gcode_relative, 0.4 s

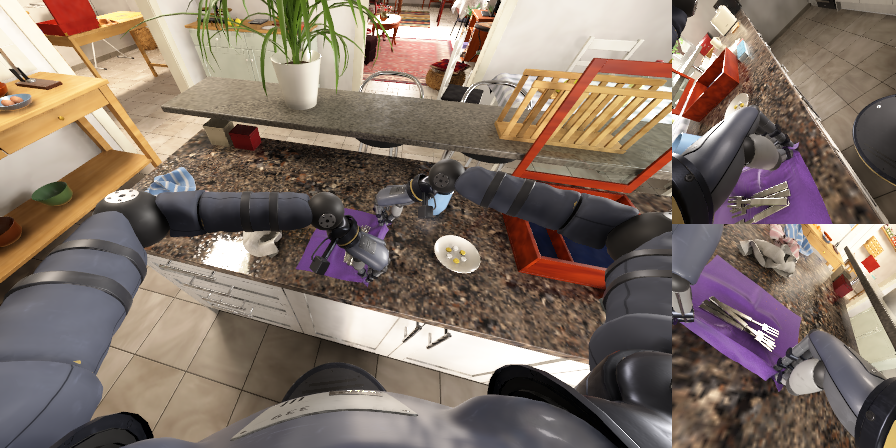R 529 -189 27, 1 1 -100, 50 87 1, 0, tips 14 40 124, 23 49 125, 3 48 125, -13 47 122, -28 48 109. L 358 -109 29, -1 -1 -100, 36 93 -1, 0, tips 13 -39 125, 20 -50 125, 3 -48 125, -13 -47 122, -27 -49 109. Base. Head -6 52. Camera 125 -7 543, 62 -6 -78, -10 -100 0

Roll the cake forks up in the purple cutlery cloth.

T1 G91 G1 X1.1 Y0.4 Z6.2 A0.0 B0.0 C0.0 S0.2
T2 G91 G1 X-0.7 Y-0.2 Z6.7 A0.0 B0.0 C0.0 S0.3
